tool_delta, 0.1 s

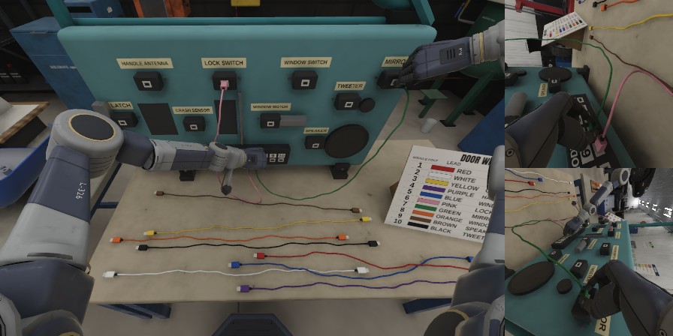R 413 259 550, -6 73 68, -99 2 -10, 4, tips 18 33 124, 17 59 125, 6 45 62, -10 43 56, -22 42 51. L 14 577 546, 2 72 70, -100 -3 6, 4, tips 17 -33 124, 16 -58 125, 7 -45 63, -10 -43 56, -22 -42 51. Base. Head 0 48. Camera 710, 0 74 67, 100 0 0

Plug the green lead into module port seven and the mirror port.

R499501505500499501496t501528488i504472486m500500500r500499500l501499500 L495503507499499500496t500472488i505530485m500500500r500500500l500500500 B500500500 E501500
